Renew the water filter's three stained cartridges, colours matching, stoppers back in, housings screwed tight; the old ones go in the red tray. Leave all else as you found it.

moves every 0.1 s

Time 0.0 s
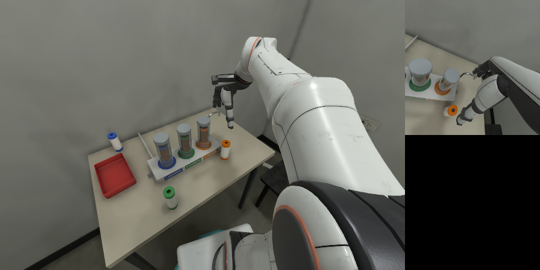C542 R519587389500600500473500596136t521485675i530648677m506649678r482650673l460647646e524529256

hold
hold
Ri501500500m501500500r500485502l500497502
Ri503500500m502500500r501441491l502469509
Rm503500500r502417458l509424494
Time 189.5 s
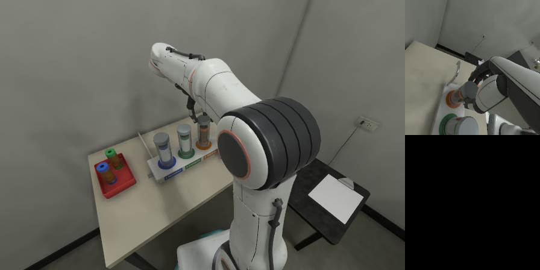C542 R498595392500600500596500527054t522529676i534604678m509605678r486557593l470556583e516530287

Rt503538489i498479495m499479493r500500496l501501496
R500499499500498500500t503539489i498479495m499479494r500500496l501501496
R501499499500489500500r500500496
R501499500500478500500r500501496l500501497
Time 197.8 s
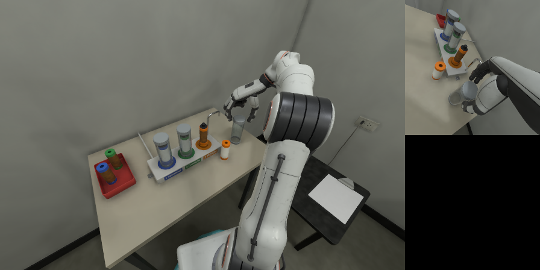C542 R543606408500600499402500522073t522519677i533613678m509614678r486557593l470555584e541539309

R499498499
hold
hold
hold
R501488498501502504500t500506500i500494500m500493500
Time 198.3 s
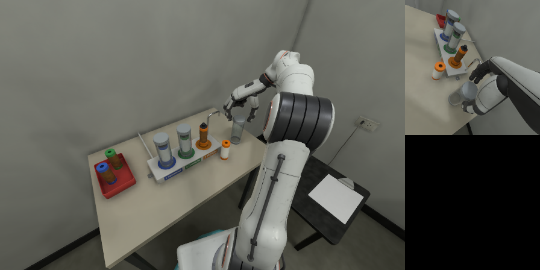C542 R543606408500600499402500522073t522519677i533613678m509614678r486557594l470555584e541539309

R501476498502505508500t500511500i500489500m500488500
R495469496502510506500t500512500i500488500m500487500
R486469493501514502500t500511500i500487500m500487500
R475475489501516500500t500510500i500487500m500487500
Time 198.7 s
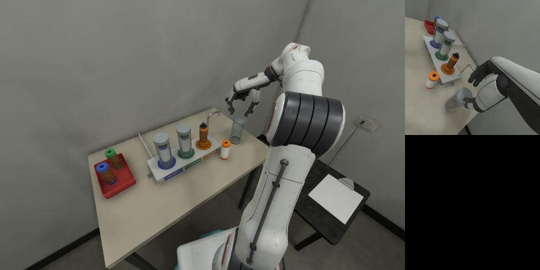C542 R541596407493600502406492532049t522531677i533601678m509600679r486557594l470555584e539536303

R468483487500516500500t499511500i500487500m500487500
R465490486500516500500t499512499i500494499m500493499
R464494486501516500500t500507499i500494499m500495499
R464497485501516500500t500504500i500496500
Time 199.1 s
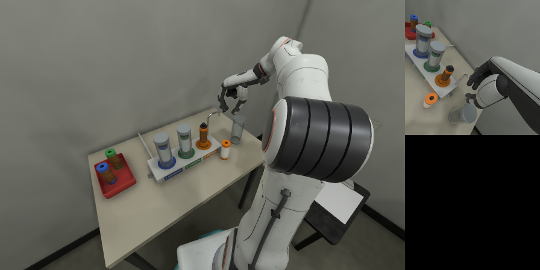C542 R526590401494600503418493557020t521545676i533587678m509586678r486557594l470555584e531530286

R464499485501516500500t500503500
R464501485501516500500i500499500m500498500
R464502485501516500500t501512496i499495498m500494498r500501497l501501498
R466504486501515500500t500501500i501500500m501500500r499500500l501500500
